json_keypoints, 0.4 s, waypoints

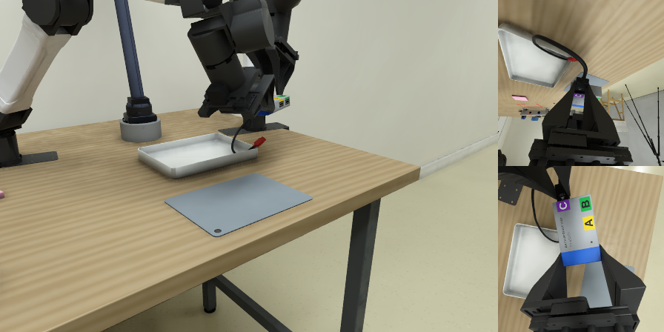R 340 142 127, -21 50 -84, 86 51 9, 60. L 276 225 132, 31 -34 -89, 86 50 10, 19. Camera 949 -218 263, -82 46 -34, 49 87 1
{"right": {"points": [365.4, 81.9, 227.7, 306.2, 121.9, 123.4, 374.5, 162.4, 130.7]}, "left": {"points": [239.0, 266.3, 238.8, 292.3, 234.7, 134.2, 259.0, 215.2, 130.3]}}

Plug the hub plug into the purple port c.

{"right": {"points": [363.2, 83.2, 227.9, 308.3, 125.1, 123.7, 367.7, 161.0, 130.2]}, "left": {"points": [237.0, 266.2, 239.1, 285.4, 232.8, 133.5, 260.6, 218.4, 130.6]}}
